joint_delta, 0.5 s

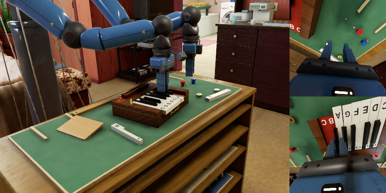R joints -26 42 58 0 -101 -154, 610 44 87, 0 0 -100, 1 -100 0, 16. L joints 0 37 72 0 -108 18, 641 212 106, 1 -1 -100, -30 95 -1, 37. Torso joints 628. Base. Camera 1075 -720 423, -54 75 -38, 82 57 -5

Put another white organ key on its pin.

R482358790502409760522 L500499501500499500500 B500500500
